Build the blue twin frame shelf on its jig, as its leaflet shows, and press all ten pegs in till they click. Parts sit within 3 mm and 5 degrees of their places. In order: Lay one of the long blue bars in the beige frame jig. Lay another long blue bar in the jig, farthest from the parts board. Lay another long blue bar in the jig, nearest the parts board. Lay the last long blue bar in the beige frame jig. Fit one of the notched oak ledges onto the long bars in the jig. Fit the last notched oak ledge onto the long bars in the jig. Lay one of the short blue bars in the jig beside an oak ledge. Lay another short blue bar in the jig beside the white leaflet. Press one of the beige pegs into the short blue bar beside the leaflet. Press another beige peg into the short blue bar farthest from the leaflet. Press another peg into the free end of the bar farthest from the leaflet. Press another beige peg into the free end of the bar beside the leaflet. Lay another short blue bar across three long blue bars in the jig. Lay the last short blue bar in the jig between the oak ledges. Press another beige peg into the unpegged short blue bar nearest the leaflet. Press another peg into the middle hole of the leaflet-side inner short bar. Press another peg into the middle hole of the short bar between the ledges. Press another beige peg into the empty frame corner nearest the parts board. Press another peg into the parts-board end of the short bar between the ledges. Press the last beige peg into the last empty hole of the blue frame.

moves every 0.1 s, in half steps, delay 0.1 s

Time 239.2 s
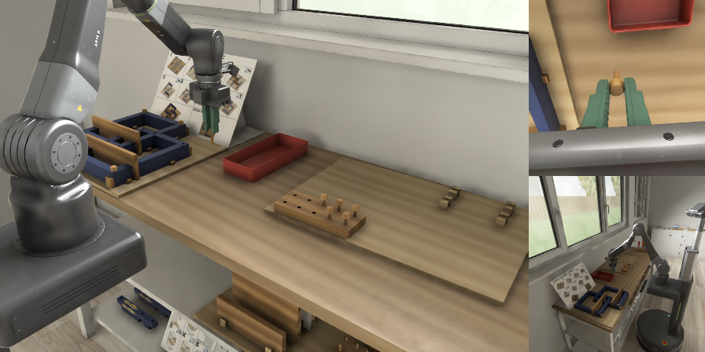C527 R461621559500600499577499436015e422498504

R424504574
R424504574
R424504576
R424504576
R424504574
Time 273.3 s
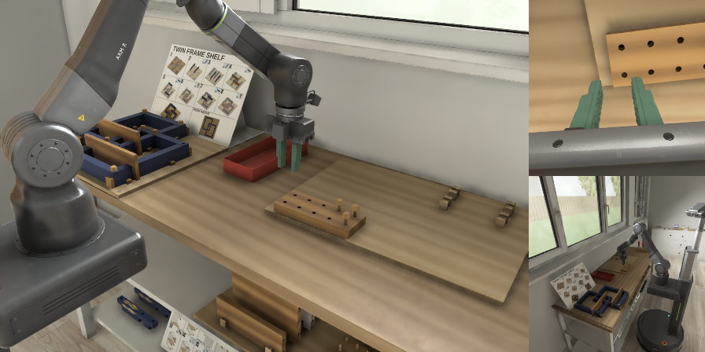C527 R521627506499600500576501435030e458504485

R588506444
R586510446
R580512450
R558516462
R534518476
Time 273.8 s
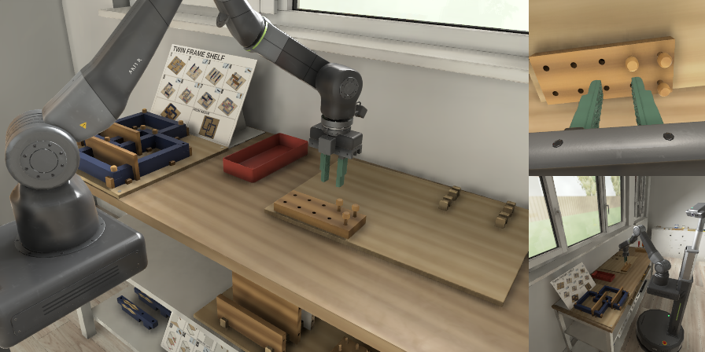C527 R544632492499600500576501435030e473513479

R514512490
R502502498
hold
hold
hold
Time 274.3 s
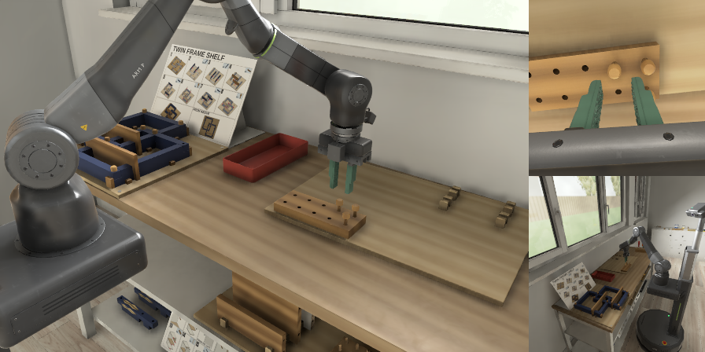C527 R545633491500600500576500435030e474515479

hold
R496498502
R494498502
hold
R496498500
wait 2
R500510502
R500524504500500498500
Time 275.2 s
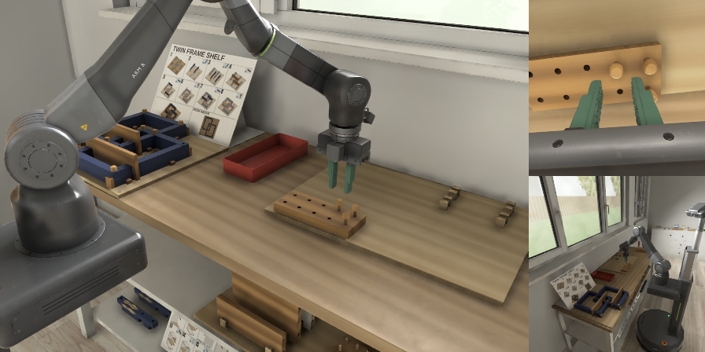C527 R545634492500600500576500435030e475516479

R500532504
R498532502
R498526500
R498520500
hold
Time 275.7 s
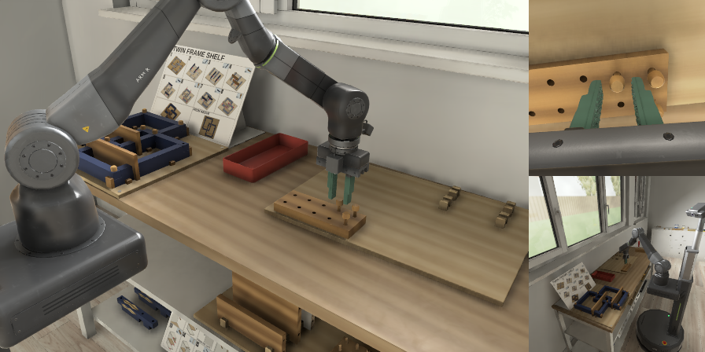C527 R545641492500600500576500435030e478520481

hold
R496498500500500500470
hold
hold
hold
hold
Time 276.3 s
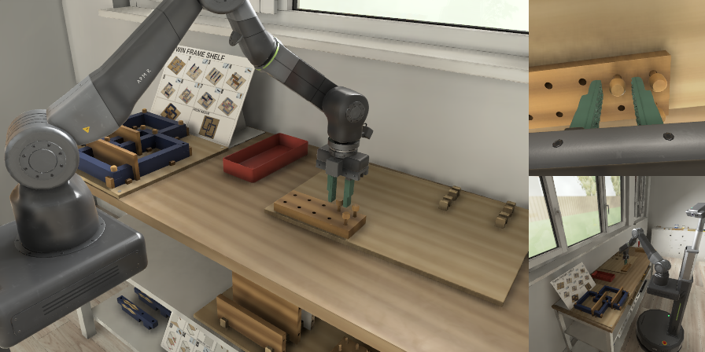C527 R545642492500600500576500435016e478520481

hold
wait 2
R498478500
R498452500
R498428500
R492416504
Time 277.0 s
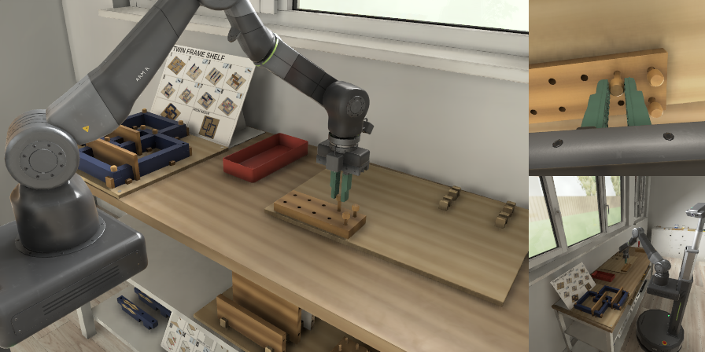C527 R545635492500600500576500435015e474515479

R474422520
R452438540
R434458558
R422474568
R418488572
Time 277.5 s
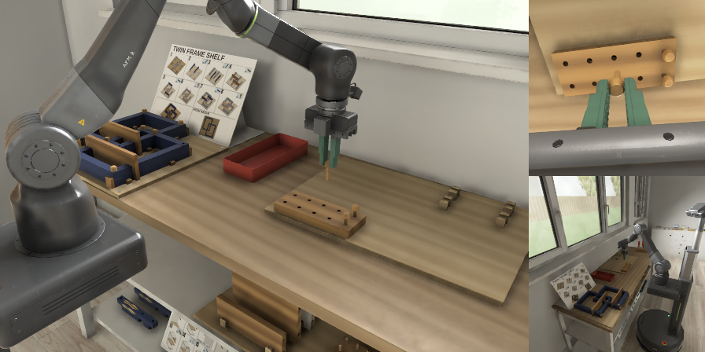C527 R532619504501600500576499435015e460504482

R418496572
R420502570
R420502570
R418504570
R418506570
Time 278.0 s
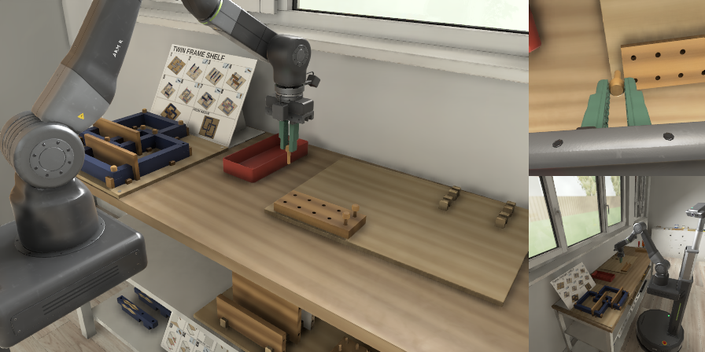C527 R509619524501600500576499435015e447500490

R420506570
R420506570
R420506572
R420506570
R420506570
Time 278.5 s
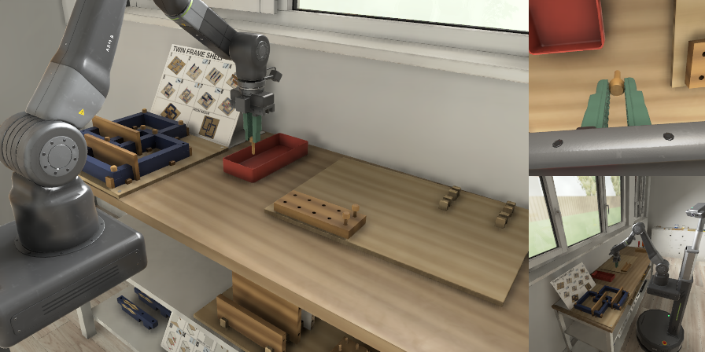C527 R487621543501600500576499435015e436499499

R420506570
R422506570
R422506570
R420506570
R420506568
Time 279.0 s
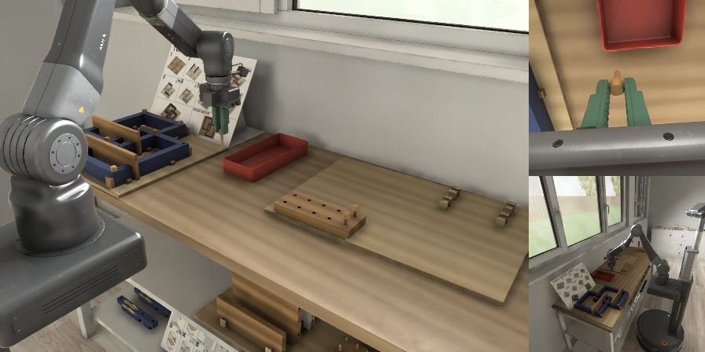C527 R465623563501600500576499435015e425501508

R420508568
R422512568
R426516566
R432518560
R450520544
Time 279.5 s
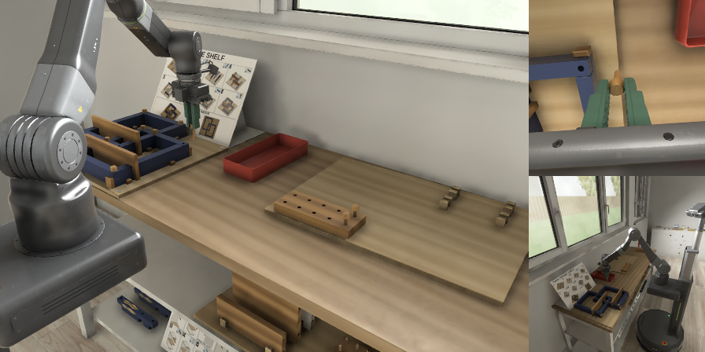C527 R446627580501600500576499435015e414507519

R470520526
R488512510
R496502500
hold
hold
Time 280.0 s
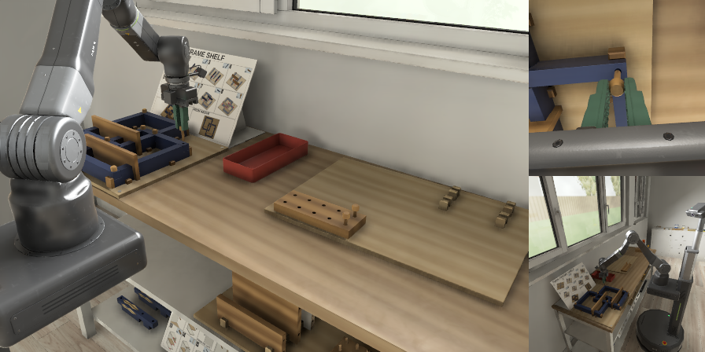C527 R440630585501600500576500435015e412510522

hold
hold
R502498496
R504498494
hold
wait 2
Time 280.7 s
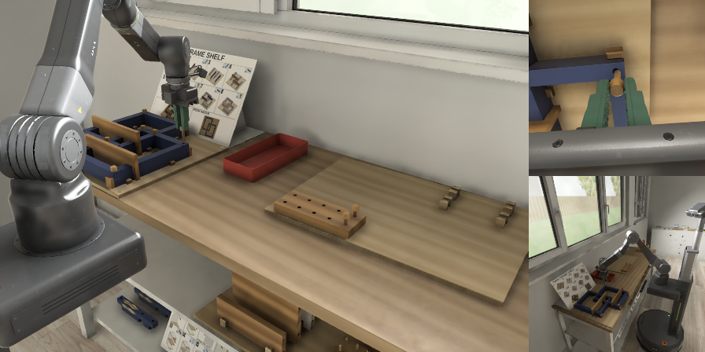C527 R440630585501600500576500435015e413510521

R498498498502498502500
R498496498504498504500
R498502498
R498510498
R500516498
R500520496
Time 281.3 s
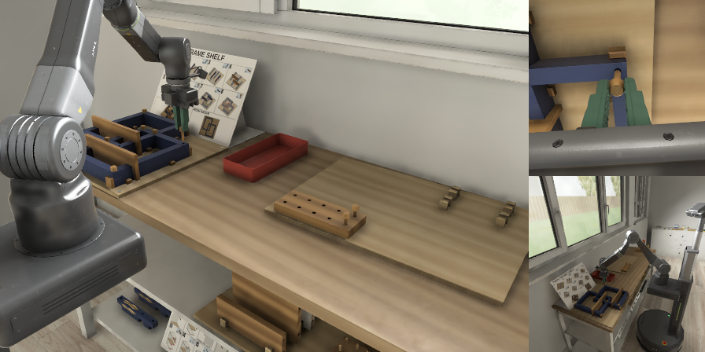C527 R440632585499600502577502436015e413510522

R500524496
R500524498
R500520498
R500522498
R500520498
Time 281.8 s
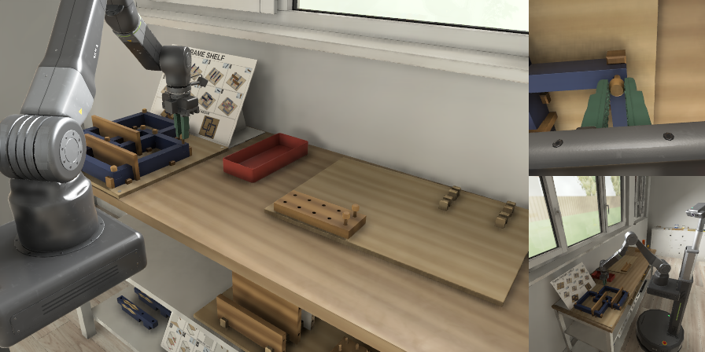C527 R440638585499600501577502436015e414513525

R500526498
R500526498
R500520498
hold
hold
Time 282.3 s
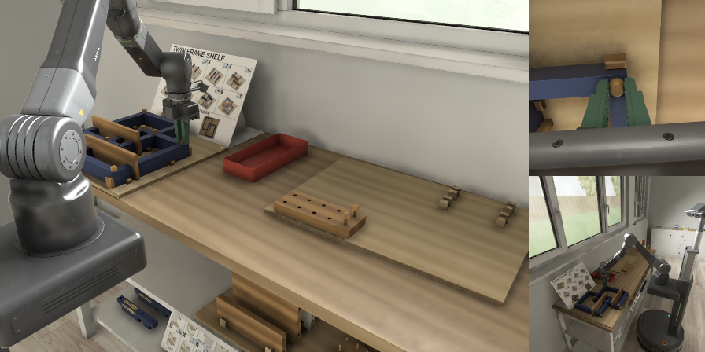C527 R440641585499600502577502436015e414515526

R500506498
R500502498500500502512
R500500498
hold
hold
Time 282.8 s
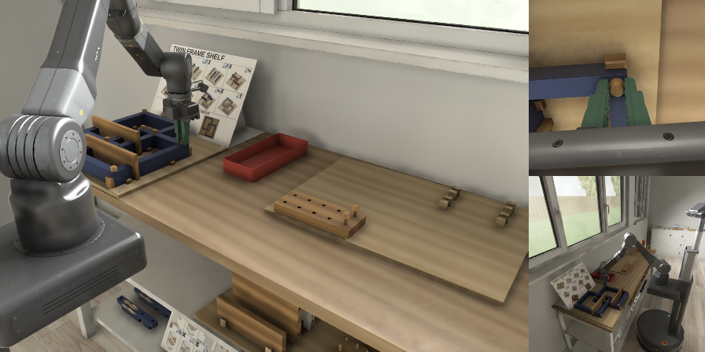C527 R440641585498600501577502436019e414515526

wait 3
R500498498
hold
hold
R502478496
R506456492
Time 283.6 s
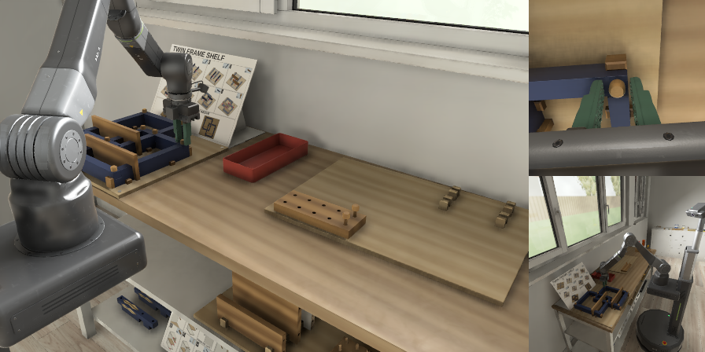C527 R440639585498600502577502436027e414514526

R524444472
R546446450500500498503
R562458432
R570472426
R572484424
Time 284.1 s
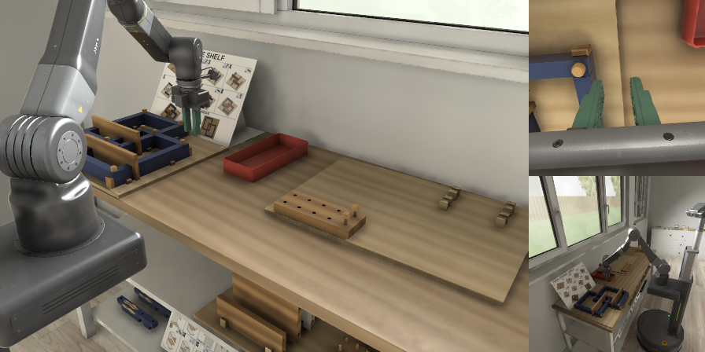C527 R453628571499600502577502436030e420504514

R572490422
R574494422
R574496422
R572500422
R572500422
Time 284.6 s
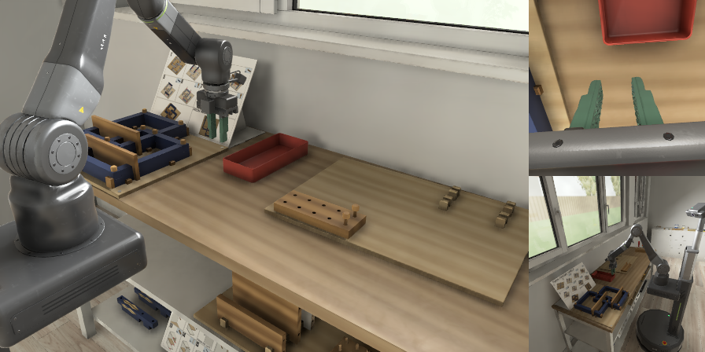C527 R474627551499600502577502436030e431500504

R572500422
R572500422498500498500
R572500424
R572500424
R574500422
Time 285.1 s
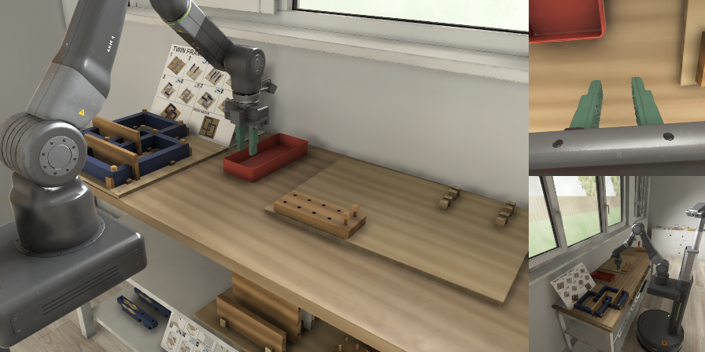C527 R494627530499600501577502436030e442500495

R572498422
R572498422
R572500424
R572500424
R572500424
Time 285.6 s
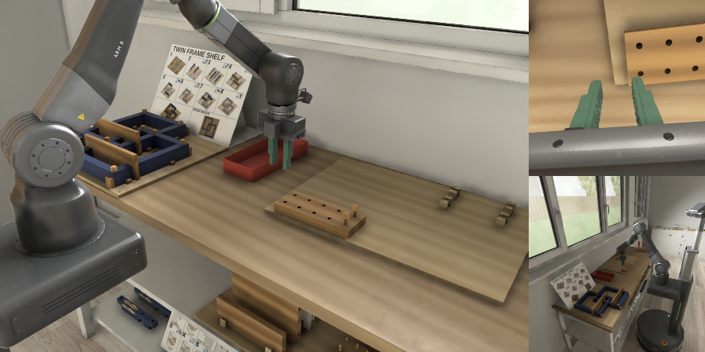C527 R517627507499600501577502436030e455502486

R572500422
R570502422498500498500
R570504424
R570504426
R568510428
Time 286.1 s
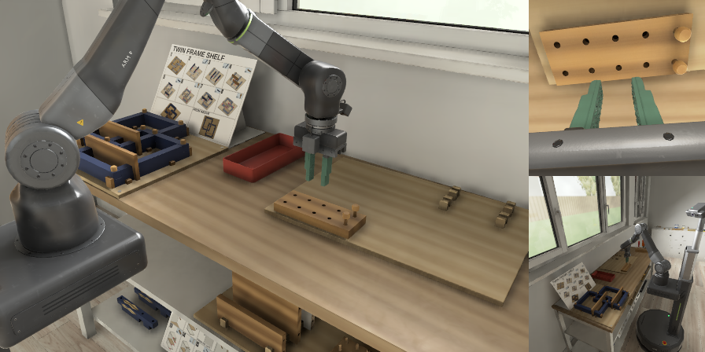C527 R537629486499600501577501436030e468508476

R562514432
R544516450
R526518472
R510510488
R500502496
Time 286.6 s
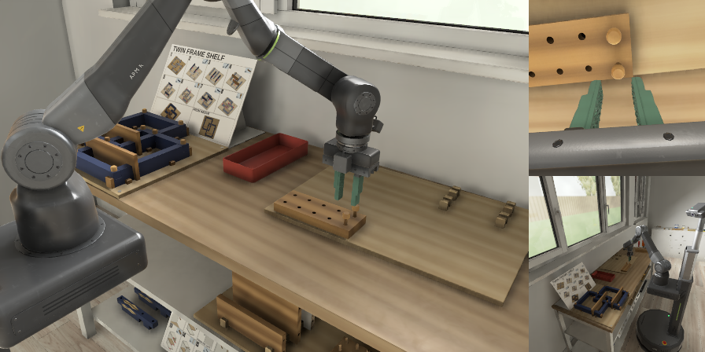C527 R547633477499600501577501436030e476514471

hold
hold
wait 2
R496498502
hold
R496498502
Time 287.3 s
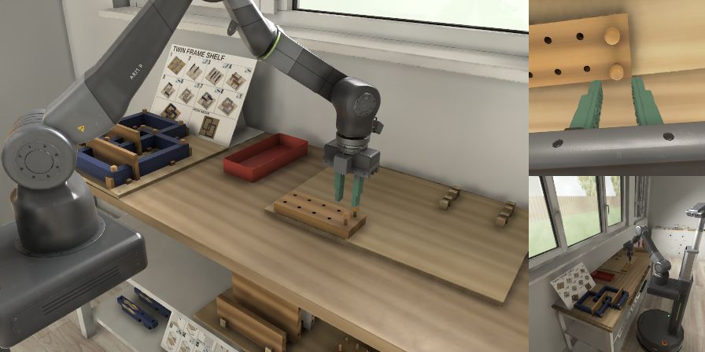C527 R546633477500600500577500436030e476514471

hold
hold
R500510500
R500524500500500498500
R500532500
R498530500
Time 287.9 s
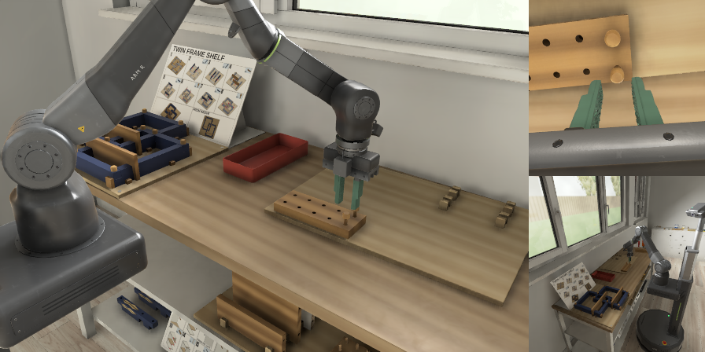C527 R546637477500600500577500436030e478516472

R498526500
R498518500
R498510500
hold
hold
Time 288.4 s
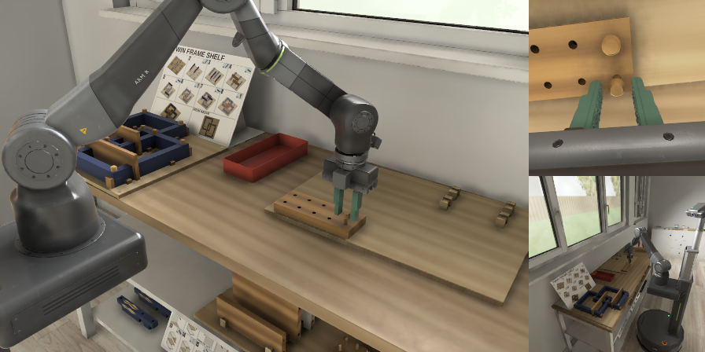C527 R547642477500600500577500436030e480519473

R498496500500500500470
hold
hold
hold
hold
hold
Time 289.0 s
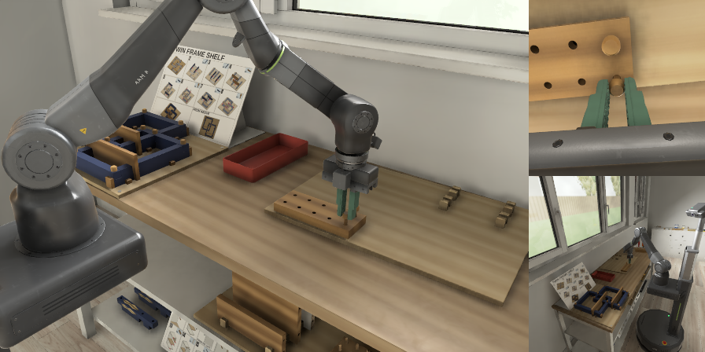C527 R547642477500600500577500436015e480519473

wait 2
R496478500
R496454500
R492426502
R486410508
R466410522
R446424536
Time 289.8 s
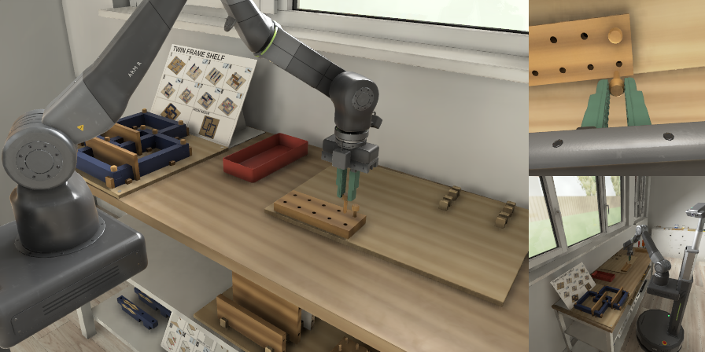C527 R545625478501600500577500436015e469508471

R428444548
R418462554
R414478558
R412490558
R410498560
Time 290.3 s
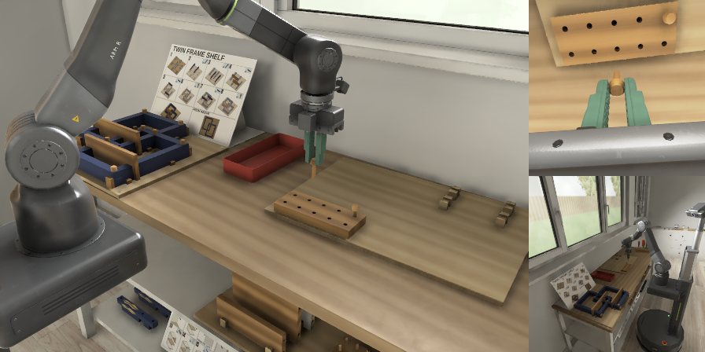C527 R522614494501600500577499436015e452496475

R410502560
R412506558
R412506558
R410506560
R410506560
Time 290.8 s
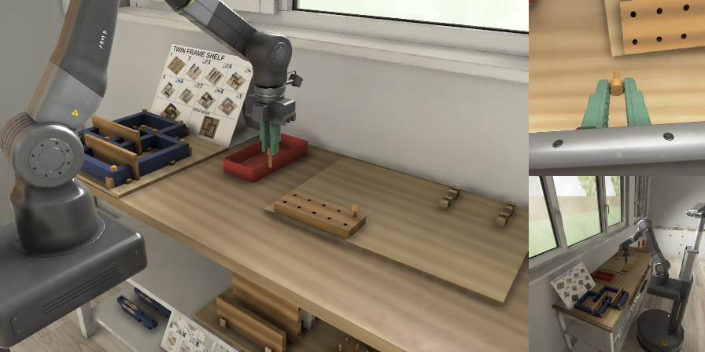C527 R500615509501600500577499436015e438491481

R412508558
R412506558
R412506558
R412508558500502500500
R412508560
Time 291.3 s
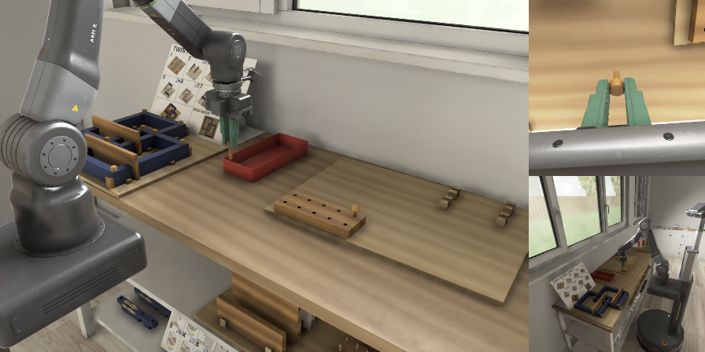C527 R473618527501600500576499435015e426490486

R412506560
R414506558
R414506558502500502500
R414508558
R414508558
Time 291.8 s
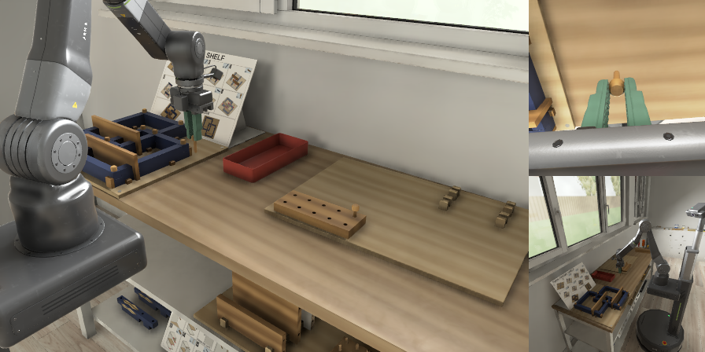C527 R448620543501600500576499435015e415490493

R412506560
R412506558
R414508558
R414508558
R414506560
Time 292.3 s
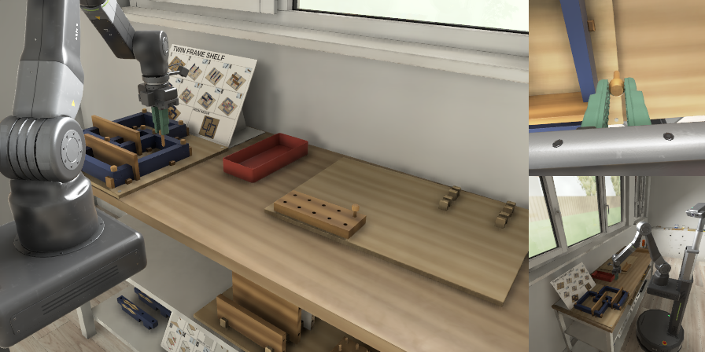C527 R427622558501600500576499435015e404494502

R414508558
R414510556
R416512556
R420516554
R426520550
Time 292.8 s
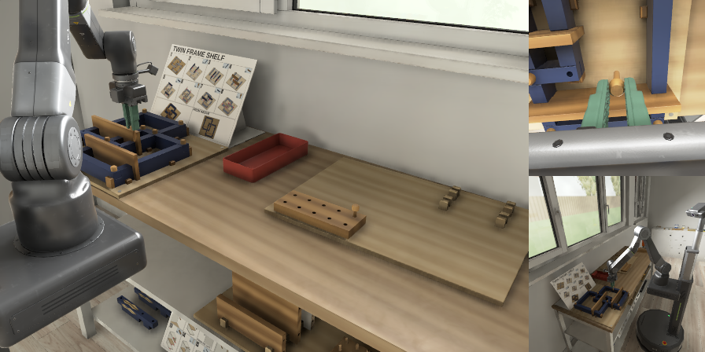C527 R403625574501600500576499435015e392501512

R446522536
R468520520
R486512508
hold
hold
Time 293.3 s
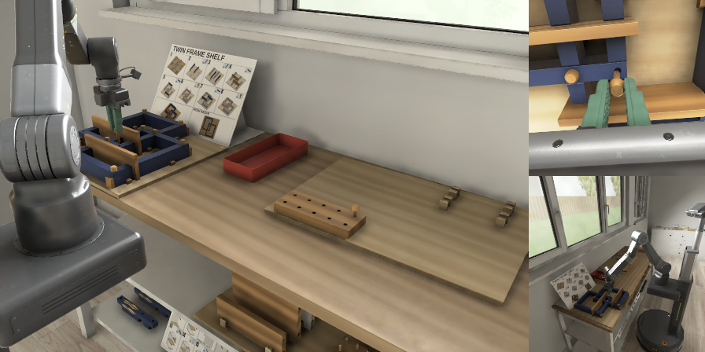C527 R392630581501600500576500435015e387505517

hold
hold
hold
R504498494
hold
hold
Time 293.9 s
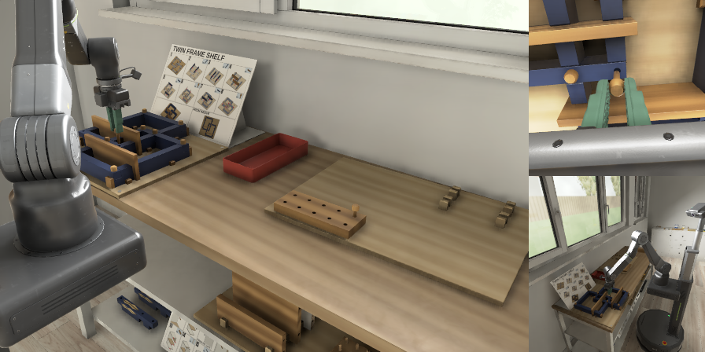C527 R392630581500600500576500435015e387505516

hold
R498502498
R498506498
R500514498
R500520498
R500524498
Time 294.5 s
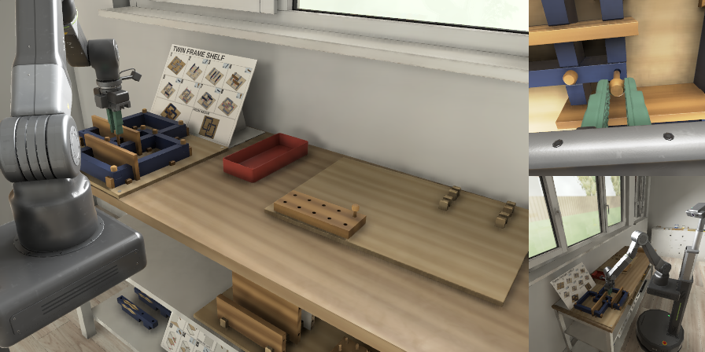C527 R392633581500600500576500435015e387507518

R500524498500500500500
R500522498
R500518498
R500516498
R500524498500500500500
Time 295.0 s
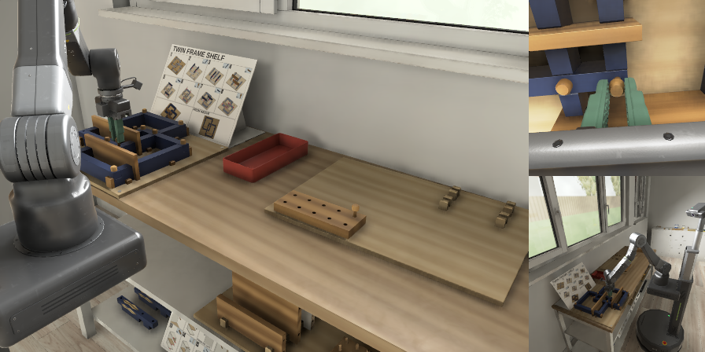C527 R392639581501600500576499435015e386509521

R500524498
R500518498
R500512498
hold
hold
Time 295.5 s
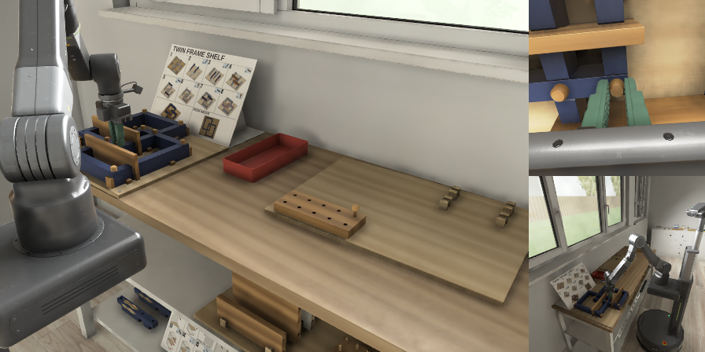C527 R392641581501600500576499435015e386511523

R500504498
R500500498500500500512
R500498498
hold
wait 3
R502478498
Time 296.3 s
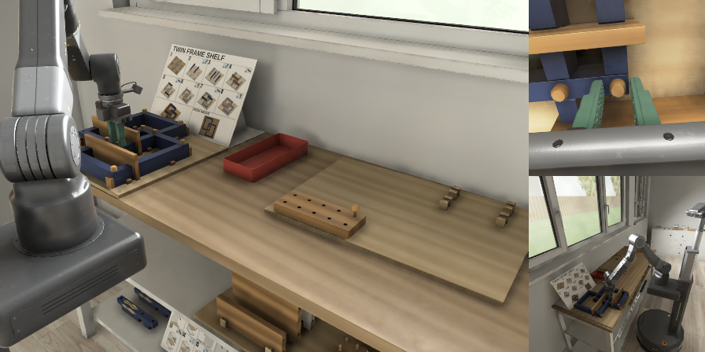C527 R392641581501600500576499435027e386511522

R508456494
R532446478
R558446462500500500503
R576458452
R584472446
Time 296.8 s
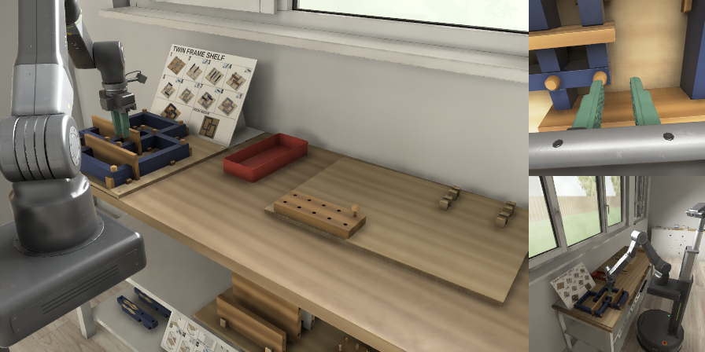C527 R401630576501600500576499435027e393501513

R588484444
R590490444500500500500
R590494444
R590498444
R590500442
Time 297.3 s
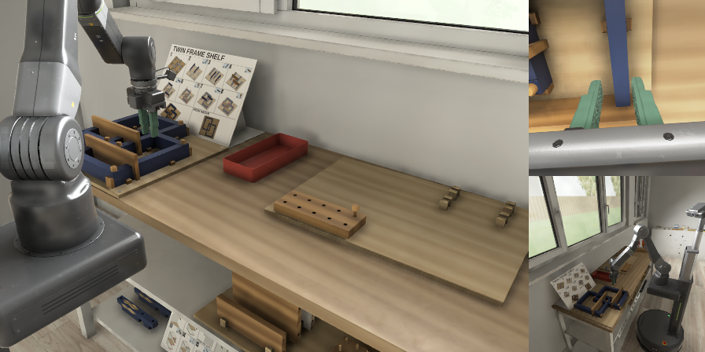C527 R428627559500600500576500435030e406496505

R592498442
R592500442
R590500444
R590500444
R590500442
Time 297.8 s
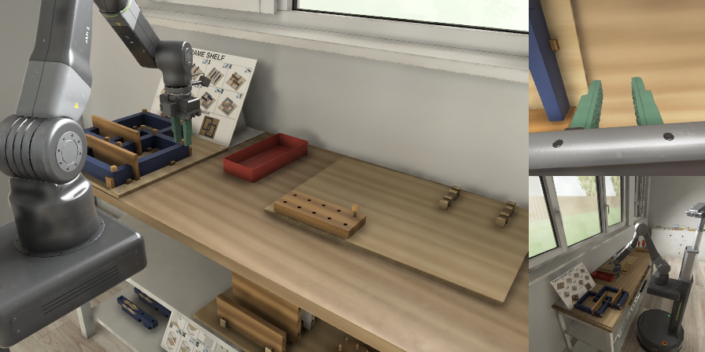C527 R451627546500600500576500435030e420495500

R590500442
R590498444
R590498444
R590500444
R588500444
